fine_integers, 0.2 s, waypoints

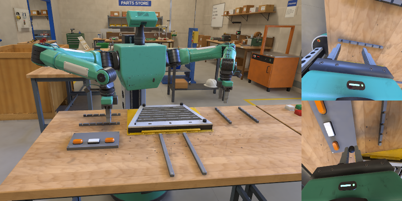R 546 -314 88, 0 -1 -100, -97 26 0, 19. L 491 389 88, 0 0 -100, 97 -26 0, 70. Base. Camera 1454 -451 509, -88 34 -34, 35 94 1
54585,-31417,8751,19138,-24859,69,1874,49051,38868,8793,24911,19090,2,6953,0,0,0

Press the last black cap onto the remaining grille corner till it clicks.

54517,-21524,8658,19202,-24846,-32,774,49028,38882,8822,24897,19080,-5,6953,-5,-2,5
